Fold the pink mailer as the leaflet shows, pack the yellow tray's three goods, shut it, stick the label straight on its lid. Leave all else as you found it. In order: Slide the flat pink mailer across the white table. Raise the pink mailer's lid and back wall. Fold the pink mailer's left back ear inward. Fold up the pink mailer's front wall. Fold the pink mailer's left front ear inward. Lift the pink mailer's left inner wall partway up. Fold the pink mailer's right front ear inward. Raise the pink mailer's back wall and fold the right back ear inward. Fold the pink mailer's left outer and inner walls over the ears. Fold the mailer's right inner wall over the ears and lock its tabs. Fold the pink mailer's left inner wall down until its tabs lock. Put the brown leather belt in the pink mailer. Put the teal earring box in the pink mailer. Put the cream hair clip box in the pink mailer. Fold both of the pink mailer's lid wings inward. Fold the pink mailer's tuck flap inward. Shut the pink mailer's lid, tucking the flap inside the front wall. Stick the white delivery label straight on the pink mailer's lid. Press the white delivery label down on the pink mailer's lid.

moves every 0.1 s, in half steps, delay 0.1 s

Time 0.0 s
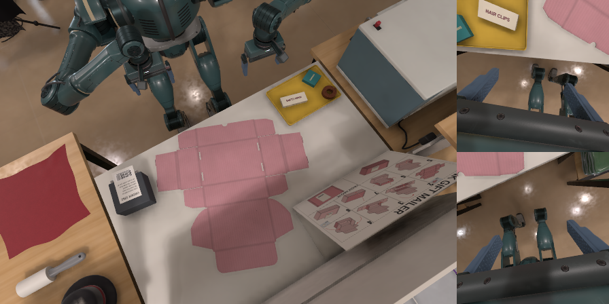C572 R434693374500600500407500464110e370671354 L524696392500600501406500465110e564664451

hold
R500494500 L500494500
R500482500e500482500 L500482500e500482500
R500464500e500466500 L500464500e500466500
R500452500e502454499 L500452500e499456498
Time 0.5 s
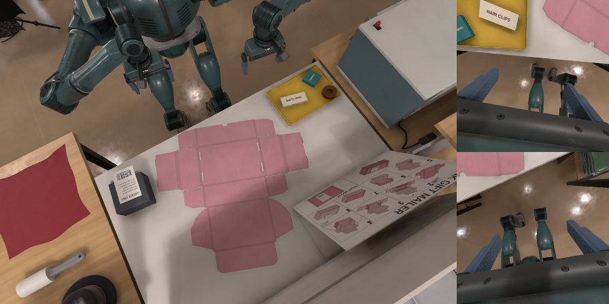C572 R434689374500600500407500464110e370667354 L524692392500600501406500465110e564661451

R500452500e502456499 L500452500e499458498
R500458500e500460500 L500458500e500460500
R500464500e500464500 L500464500e500462500
R500464500e500462500 L500464500e500462500
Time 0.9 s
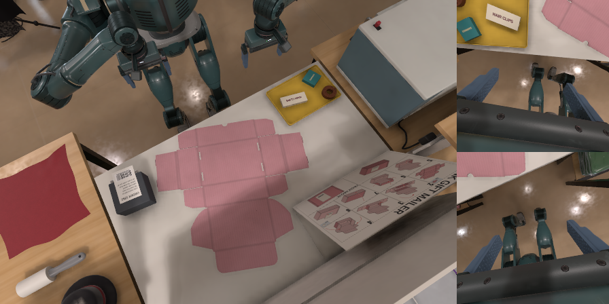C572 R434679374500600500407500464110e371658354 L524682392500600501406500465110e564652451

R500466500e500464500 L500466500e500464500
R500474500e497468500 L500474500e501468502
Le501482502
hold
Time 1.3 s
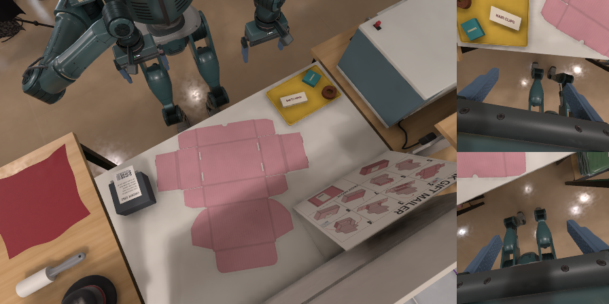C572 R434675374500600500407500464110e370652354 L524677392500600500406500465110e564646451

hold
hold
hold
B501499501
B503494508
